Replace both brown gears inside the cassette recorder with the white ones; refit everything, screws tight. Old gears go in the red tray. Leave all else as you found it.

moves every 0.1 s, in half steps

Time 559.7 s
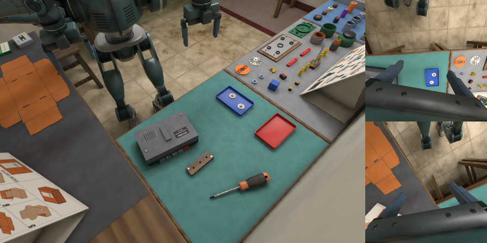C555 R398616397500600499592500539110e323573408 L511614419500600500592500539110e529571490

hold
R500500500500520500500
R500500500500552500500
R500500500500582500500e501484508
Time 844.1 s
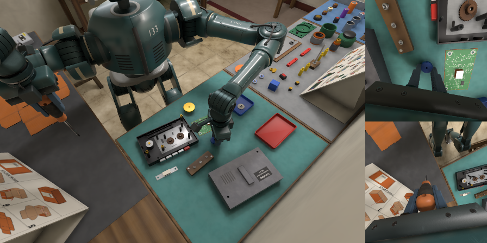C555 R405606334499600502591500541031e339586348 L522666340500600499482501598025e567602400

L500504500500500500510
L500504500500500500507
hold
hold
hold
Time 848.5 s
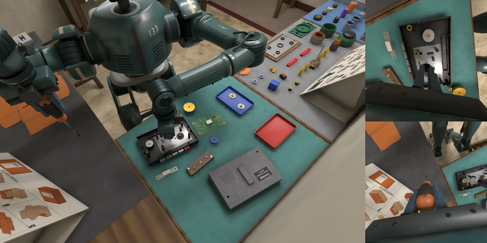C555 R405606334499600502591500541031e339586348 L480652340500600499490501600010e544595378

L544462503
L577480505
L601494506e565494557
L614500506e567502564
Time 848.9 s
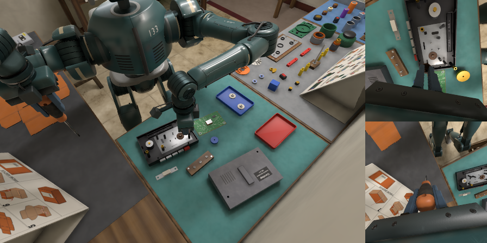C555 R405607334499600502591500541031e339586348 L497648341499600499490500600010e554593386

L615500505e561508564
L618500506e558512568
L618502506e552510570
L618502506
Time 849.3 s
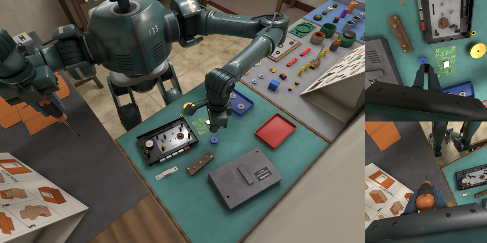C555 R405606334499600502591500541031e339586348 L521648342499600499491501600010e566595400

L616500507
L618500506
L615500505
L615500505
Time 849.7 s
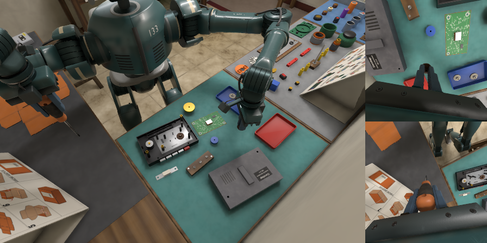C555 R405607334499600502591500541031e339586348 L546648344499600500491500600010e573597412

L618500506
L615500505
L609500505e507498525
L588500505
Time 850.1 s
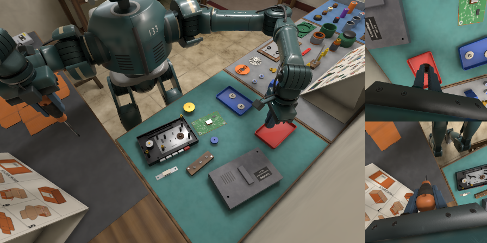C555 R405607334499600502591500541031e339586348 L569649346499600500490500600010e576599420

L563498504
L533500502
hold
hold
hold
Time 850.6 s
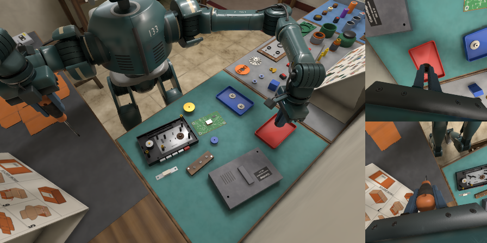C555 R405606334499600502591500541031e339586348 L575649346500600500490500600010e576599421

hold
L497524499
L495552498
L497570499
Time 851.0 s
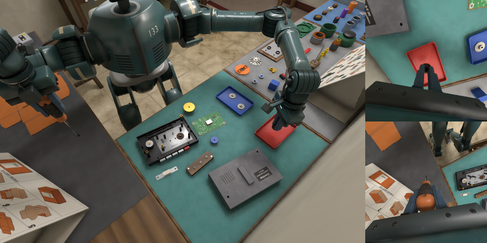C555 R405606334499600502591500541031e339586348 L575656346500600500491500600010e576600421

L500568500
L500554500
L500536500
L500516500
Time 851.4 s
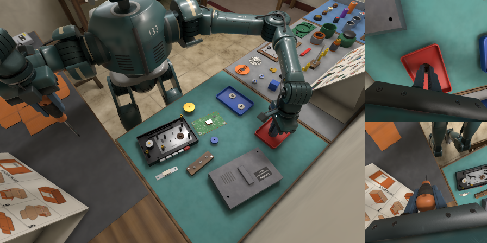C555 R405606334499600502591500541031e339586348 L575665346500600500490500600010e576604421

L500506500
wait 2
L500504500
L500502500500500500510
L500502500500500500508
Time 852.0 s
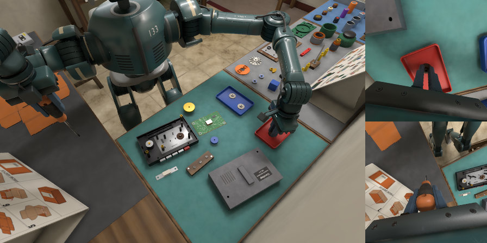C555 R405607334499600502591500541031e339586348 L575665346500600500490500600016e576604421

hold
hold
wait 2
L500474500
L501446502
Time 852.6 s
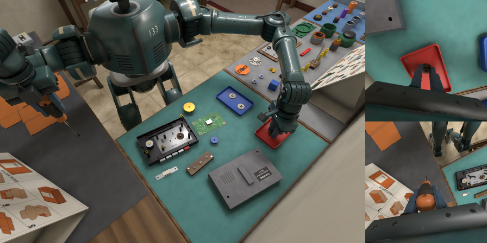C555 R405606334499600502591500541031e339586348 L575664346500600500490500600018e576604421

L498428505
L491432514
L475454535
L461476560e510492550
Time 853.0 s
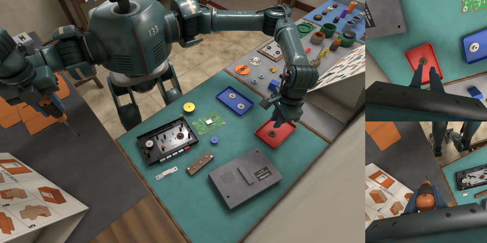C555 R405607334499600502591500541031e339586348 L572651349500600499491501600018e577600424

L447492580e512496570
L440498594
L435502598
L437502593
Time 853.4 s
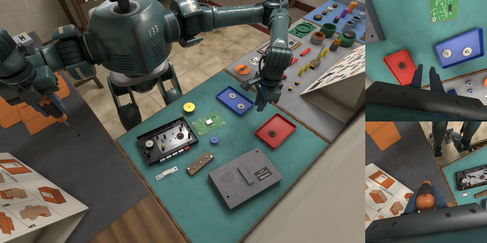C555 R405607334499600502591500541031e339586348 L560650367500600499491501600018e579601440

L449500575
L465500554
L481502529
hold
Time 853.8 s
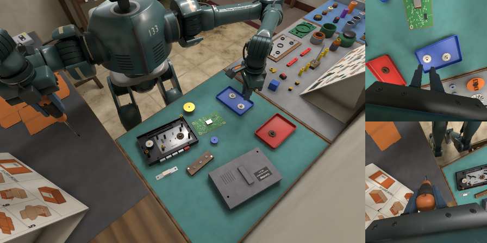C555 R405606334499600502591500541031e339586348 L552650379500600499491501600018e579602449

hold
hold
L497520499
L495540498
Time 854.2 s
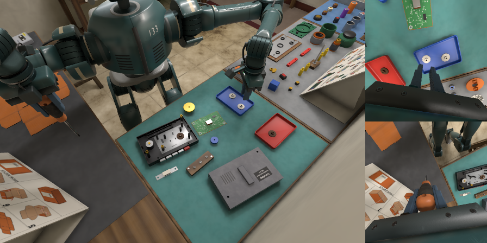C555 R405606334499600502591500541031e339586348 L552651379500600500490500600018e579603449

L495558498
L497562499
L500550500
L501534502
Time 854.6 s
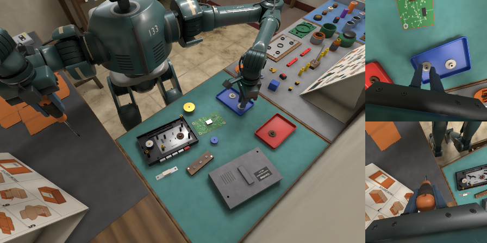C555 R405606334499600502591500541031e339586348 L551663379500600500490500600018e579605448

L500516500
hold
L500500500
L500500500500500500482
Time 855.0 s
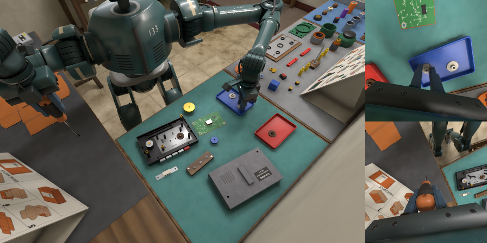C555 R405606334499600502591500541031e339586348 L551665379500600500490500600018e579606448

hold
L500500500
hold
hold
hold
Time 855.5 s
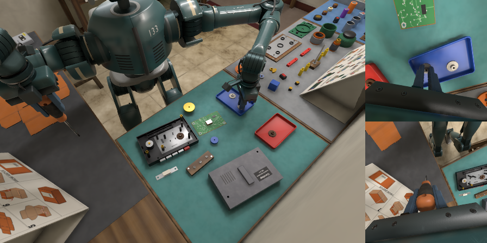C555 R405606334499600502591500541031e339586348 L551665379500600500491500600011e579606448

L500480500
L500458500
L497436499e498482494
L490428495e499476487
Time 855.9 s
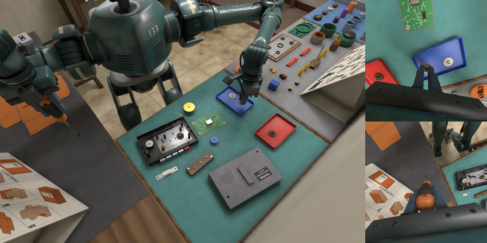C555 R405607334499600502591500541031e339586348 L551655379500600499490501600011e579604449

L470440484e500476468
L449464472
L427484461
L411494453
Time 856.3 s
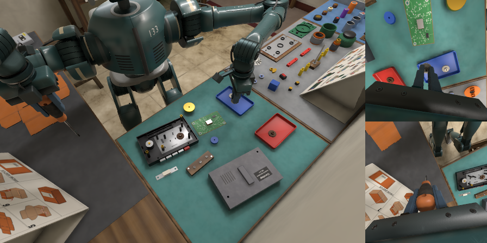C555 R405606334499600502591500541031e339586348 L539648372500600500491500600011e579599438

L403500449
L401502448e473478390
L401502448e466478393
L400500446e457480394
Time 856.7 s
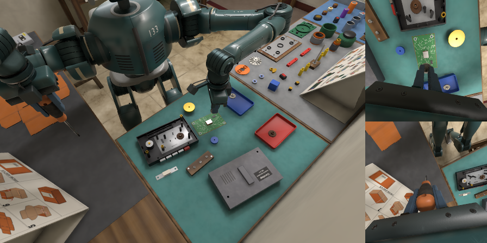C555 R405606334499600502591500541031e339586348 L518648361500600500490500600011e574595415

L403500447
L403500449
L402500450
L402500450
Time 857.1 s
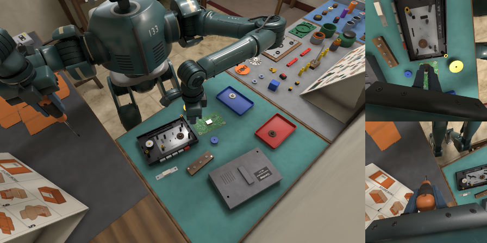C555 R405606334499600502591500541031e339586348 L498648350500600500490500600011e562593394

L403500449
L410498451e423490433
L427498461
L449500474
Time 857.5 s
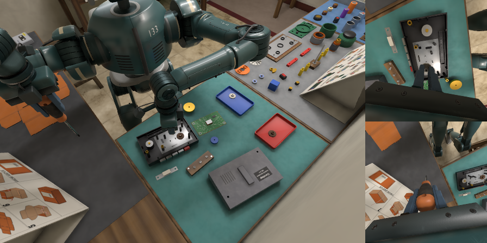C555 R404607334499600502591500541031e339586348 L481648341500600500490500600011e546591380

L473500487
L492500495
hold
hold
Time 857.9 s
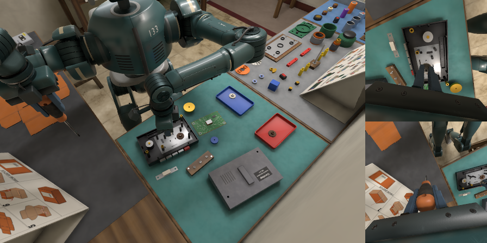C555 R405606334499600502591500541031e339586348 L479648339500600500490500600011e543591378

hold
L501522502
L501544502
L501554502
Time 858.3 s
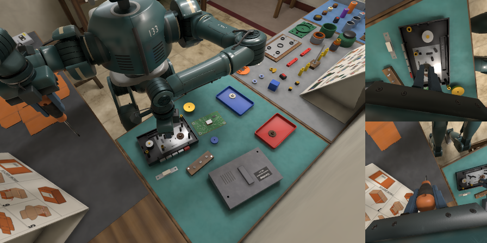C555 R405606334499600502591500541031e339586348 L479654340500600500490500600011e544593377

L500548500
L500530500
hold
hold
hold
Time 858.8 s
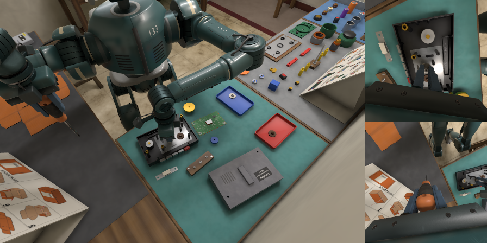C555 R405606334499600502591500541031e339586348 L479659340500600500490500600011e544597377

L500506500
L502514499
L500520500
L500518500
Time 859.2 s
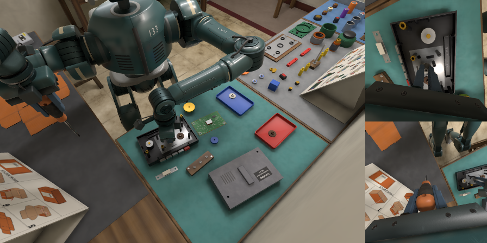C555 R405606334499600502591500541031e339586348 L479662340500600500490500600011e544598377

L500512500
hold
hold
L500502500502500499510
L500502500500500500506
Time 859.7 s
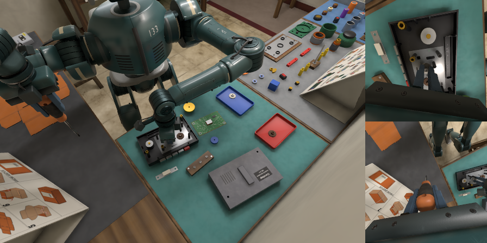C555 R405606334499600502591500541031e339586348 L479663340500600500490500600013e544599377

hold
L500498500500500500500
hold
hold
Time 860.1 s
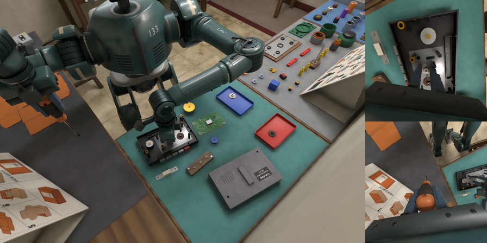C555 R405606334499600502591500541031e339586348 L479663340500600500491500600017e544599376

hold
hold
hold
L500478500
L502456499
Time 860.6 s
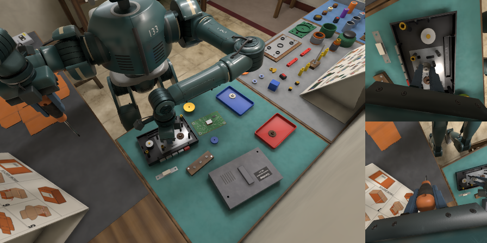C555 R405607334499600502591500541031e339586348 L479660340500600500491500600017e544598377

L505442502
L508442505500498500500
L510458505500488500500
L510482505500476500500
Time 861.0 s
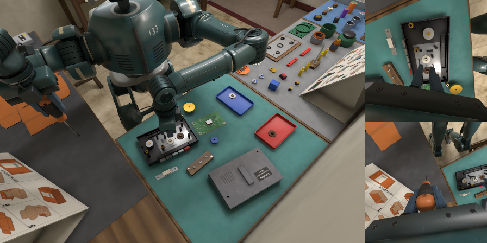C555 R405606334499600502591500541031e339586348 L481650340500600500485500599017e545593378

L510494505500470500500
L511496506500466500500
L515498507500464500500
L517500506500464500500
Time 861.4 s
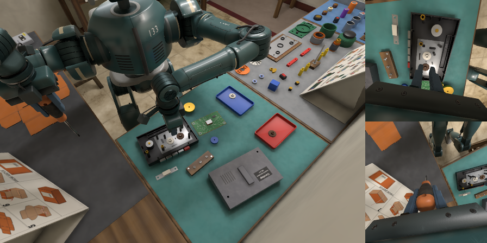C555 R405606334499600502591500541031e339586348 L484650342500600500461500592017e547592380

L518500508500464500500e514486514
L516500509500464500500e511490511
L516498509500464500500e513494512
L515500507500466500500e513496512
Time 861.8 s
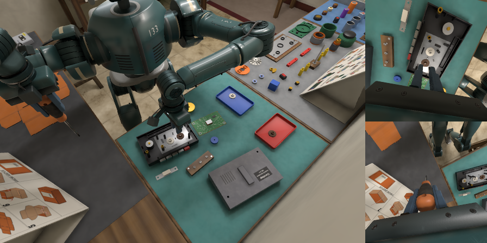C555 R405607334499600502591500541031e339586348 L487649344500600500439500579017e550590383

L513500506500474500500
L510500505500482500500
hold
hold
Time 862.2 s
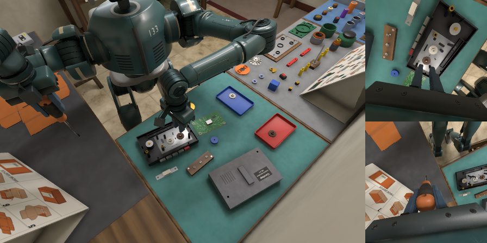C555 R405606334499600502591500541031e339586348 L489649344500600500430500572017e552590385

hold
L500518500
L500536500
L500552500
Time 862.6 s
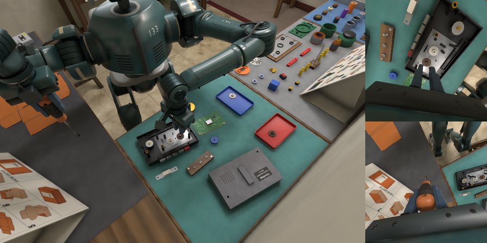C555 R405606334499600502591500541031e339586348 L489654344500600500430500572017e552591384

L500554500
L500546500
L500530500
L500514500
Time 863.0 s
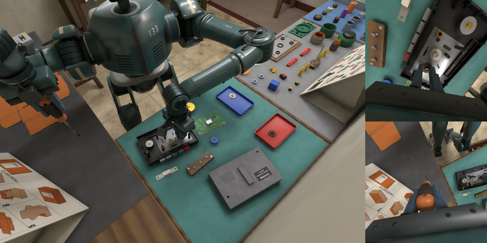C555 R405606334499600502591500541031e339586348 L489662344500600500430500572017e552596383

hold
hold
L500500500500500500483
hold
hold
